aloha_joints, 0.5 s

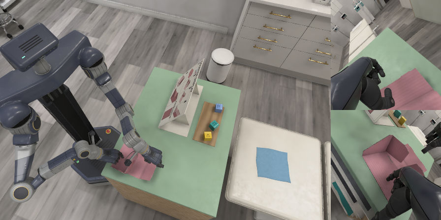R joints 50 55 -105 118 36 -64 30, 375 -43 17, -3 -2 -100, 72 69 -4, 67, tips 15 -12 123, 16 97 126, 6 43 74, -10 40 66, -22 39 59. L joints -9 43 -21 79 -10 -92 40, 595 57 81, 0 0 -100, -97 -24 0, 17, tips 17 -24 107, 17 -69 108, 6 -44 74, -10 -40 66, -21 -39 60. Torso joints 577. Base. Camera 835 -185 1209, -30 42 -86, 79 61 2
[-0.159, 0.755, -0.371, 1.376, -0.172, -1.597, 0.699, 0.18, 0.017, -0.024, 0.107, 0.017, -0.069, 0.108, 0.006, -0.044, 0.074, -0.010, -0.040, 0.066, -0.021, -0.039, 0.060, 0.873, 0.968, -1.825, 2.058, 0.636, -1.111, 0.527, 0.70, 0.015, -0.012, 0.123, 0.016, 0.097, 0.126, 0.006, 0.043, 0.074, -0.010, 0.040, 0.066, -0.022, 0.039, 0.059, 0.577, 0.000, 0.000, 0.000]

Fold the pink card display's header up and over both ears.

[-0.160, 0.757, -0.371, 1.372, -0.172, -1.597, 0.699, 0.93, 0.016, 0.011, 0.124, 0.022, -0.104, 0.125, 0.006, -0.097, 0.126, -0.010, -0.040, 0.066, -0.021, -0.039, 0.060, 0.853, 0.970, -1.821, 2.036, 0.649, -1.134, 0.529, 0.68, 0.016, -0.012, 0.123, 0.016, 0.091, 0.127, 0.006, 0.043, 0.074, -0.010, 0.040, 0.066, -0.021, 0.039, 0.059, 0.576, 0.000, 0.000, 0.000]
